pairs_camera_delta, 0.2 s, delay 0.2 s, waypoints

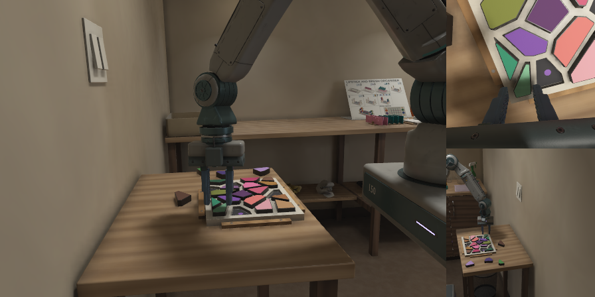R -11 105 699, 2 99 13, 99 0 -14, 35. Base. Camera 288, -3 -98 -20

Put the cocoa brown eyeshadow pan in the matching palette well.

position x=-71 y=-35 z=+85 rotation rx=+2.3 ry=-17.0 rz=-3.2
